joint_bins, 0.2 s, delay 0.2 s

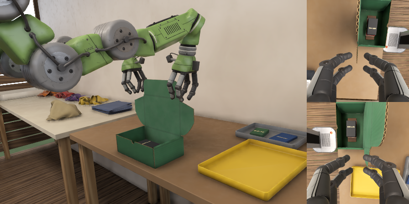R joints 0 32 64 11 64 -138 53, 633 -153 250, -3 19 -98, 100 4 -2, 31, tips 18 -26 146, 18 20 146, -18 21 146, -18 -21 146. L joints 1 40 51 15 61 -134 54, 665 157 246, 0 -19 -98, -100 -3 1, 28, tips 18 22 147, 18 -22 146, -18 -22 147, -18 22 146. Torso joints 750. Base. Camera -10 -731 406, 65 74 -20, 74 -67 -7

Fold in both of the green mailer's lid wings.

128 128 128 128 128 128 128 54 128 125 129 128 135 131 128 134 130 128 122 130 128 127 129 128 128 128 128 55 128 128 128 128 128 128 128 128 128 128 128 128 128 128 128 128
